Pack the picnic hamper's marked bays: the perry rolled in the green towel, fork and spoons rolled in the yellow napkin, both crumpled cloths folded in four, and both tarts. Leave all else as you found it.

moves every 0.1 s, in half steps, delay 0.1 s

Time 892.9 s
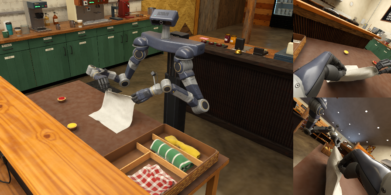C526 R430699688541575448546433442000t514548621i522552625m503555625r487548622l472550609e452712762 L480690639436552556566500575000t514458624i521452625m502452626r487453621l473451609e593710646

R530532529e536512516 L530532531497500497500e535500552
R530530529502498501500e534508523 L532530530497500497500e552480532
R530528529502496501500e532508517 L530528529499500496500e561466515
R518516518e519504509 L520518517
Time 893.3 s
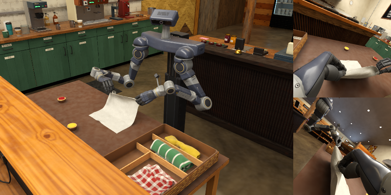C526 R438707695541576450548435441000t514548621i522552625m503555626r487548622l472550609e463716766 L487698647437555555566501575000t514458624i521452625m502452626r487453621l473451609e605707659

R506504505e503500503
hold
Rt504518491
hold
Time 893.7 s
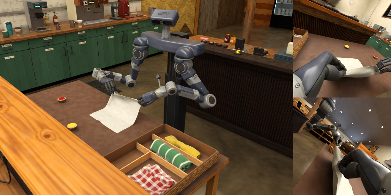C526 R439708697541577450549436441000t514548621i522552625m503555626r487548622l472550609e464716766 L488699648437555555566500575000t514458624i521452625m502452626r487453621l473451609e606706659

hold
R501498504
hold
R501500502
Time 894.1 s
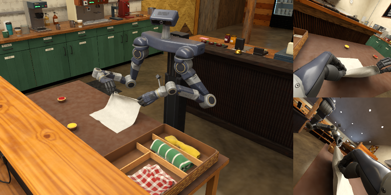C526 R439708697541577451549436441000t514548621i522552625m503555626r487548622l472550609e464716766 L488699648437555555566500575000t514458624i521452625m502452626r487453621l473451609e606706659

hold
hold
hold
R485500484502500501500 L482502482497500497500e483498459
R469502468503500503500 L464504463494500494500e462500430
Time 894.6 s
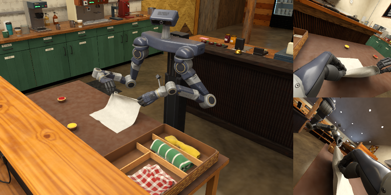C526 R438708696541577451549436441000t514548621i522552625m503555626r487548622l472550609e464716766 L488699647438556555566500575000t514458624i521452625m502452626r487453621l473451609e606706659

R463504459503502503500 L456504457494500494500e449506434
R463506459503502503500 L457506455494500494500e444512452
R464508463503500503500 L458510456493500492500e444506454
R464512465503498503500 L456516457491500490500e450494446
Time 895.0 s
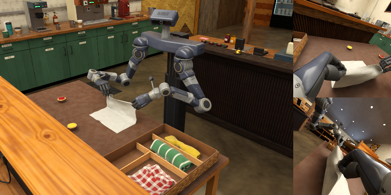C526 R429710686539579453551439439000t514548621i522552625m503555626r487548622l472550609e451711765 L477701636442563552566499575000t514458624i521452625m502452626r487453621l473451609e593707642

R464516465503498503500 L455520455489500491500e457484442
R466518462503498503500 L454522453491498492500e458480446
R468524464504498505500 L455530455491498490500
R469530468504500507500 L458540458491500490500
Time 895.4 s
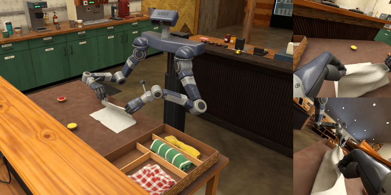C526 R422714679539581456553441439000t514548621i522552625m503555626r487548622l472550609e444707762 L468706627447570548566499575000t514458624i521452625m502452626r487453621l473451609e585704632

R470532469504498505500 L461544462491500490500
R472532469504498505500 L464544463489498491500
R478532475504500505500 L470544469491498492500
R482532482504500505500 L477546478494500494500e478492488
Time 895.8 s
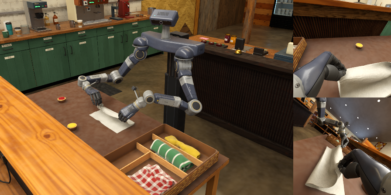C526 R415722672536584459556445438000t514548621i522552625m503555626r487548622l472550609e437703755 L459717618452577543566500575000t514458624i521452625m502453626r487453621l473451609e577701625

R485532486504500505500 L482546481492500494500e481494491
R487532485503500503500 L482546481492500494500e479498494
R488534487503500503500 L483546486494500494500e478500496
R490534488503502503500 L488544489494500494500e481502499
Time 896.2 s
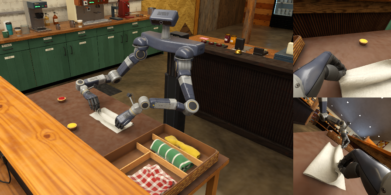C526 R411730668534586462557448436000t514548621i522552625m503555626r487548622l472550609e434700751 L454728613456581539567500575000t514458624i521452625m502453626r487453621l473451609e572700623

R496522495 L496526493e490502501
R500504500501500502500 Le496500499
L502498501
hold
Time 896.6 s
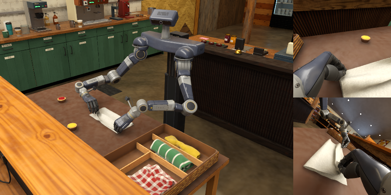C526 R410734667533587462558450435000t514548621i522552625m503555626r487548622l472550609e433699749 L453732611458583537567500575000t514458624i521452625m502453626r487453621l473451609e570701623

R502500501
R502500501
hold
L500498500
hold
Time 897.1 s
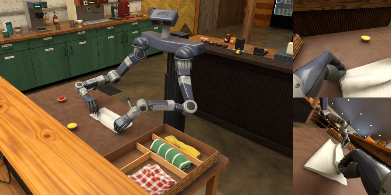C526 R410734667533587462558450435000t514548621i522552625m503555626r487548622l472550609e433699749 L452733611458583537567500575000t514458624i521452625m502453626r487453621l473451609e570701623

L502498499
hold
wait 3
R510474512498500499500 L514468512504498505500
R520452523496500495500 L527436525507498508500
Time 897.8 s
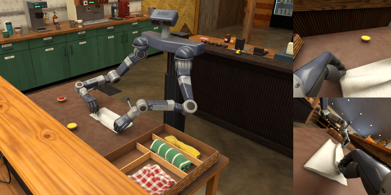C526 R410734667533587462558450435000t514548621i522552625m503555626r487548622l472550609e433699749 L452732611458583537567500575000t514458624i521452625m502453626r487453621l473451609e569700623

R525444528494500495500e511508530 L532426530509500510500e530496501
R525444528494500495500 L533428532509502510500e529494500
R531448534494500495500 L541434540509502510500e533504513
R539452540494502495500 L551440549509500510500e542514527
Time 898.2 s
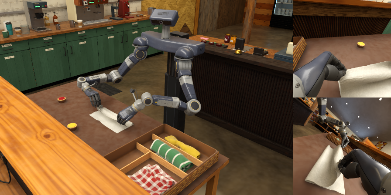C526 R414722672536584459556446437000t514548621i522552625m503555626r487548622l472550609e436702755 L458717617452577542566500575000t514458624i521452625m502453626r487453621l473451609e576701625

R544454543494502495500 L557442556509500510500e543514533
R545458545494502495500 L557444556509502510500e542514535
R545470545496502495500 L557462556509502510500e542520548
R545484545496502495500 L556480554509500510500e545526566
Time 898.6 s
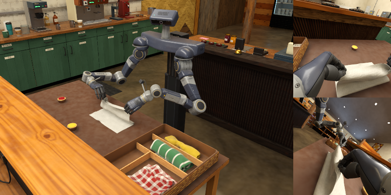C526 R423712681537581455553442438000t514548621i522552625m503555626r487548622l472550609e445707763 L470704629446570547566500575000t514458624i521452625m502452626r487453621l473451609e585704632

R543490545 L556488554509500510500e548524575
R542496544497500497500 L554494553509502510500e550514577
R539516538 L546514547e558494562
R530536529e546516507 L533534534t505473487e564470526
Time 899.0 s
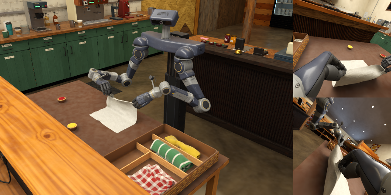C526 R434710692539579452550439439000t514548621i522552625m503555626r487548622l472550609e459715766 L483701642440562551566500575000t514457624i521452625m502452626r487453621l473451609e600708652

R505538503502498501500e508500512 L502540501497500497500e527474479
R479530479e471488509 L470534471493500492500
R467526468505498503500 L456530457493502490500
R467526468505498503500 L454530458493502490500
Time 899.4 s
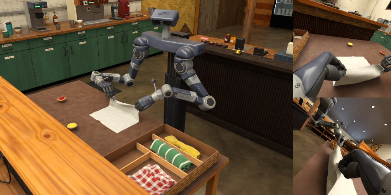C526 R435717692539580453551439439000t514548621i522552625m503555626r487548622l472550609e459714768 L483708642443565550566500575000t514457624i521452625m502452626r487453621l473451609e601706648

R469526466503498503500 L455534455490500488500
R466528464504498505500 L454538453489498491500
R464528463504498507500 L452542452489498491500e453492456
R463528461504498507500 L452544452491500490500
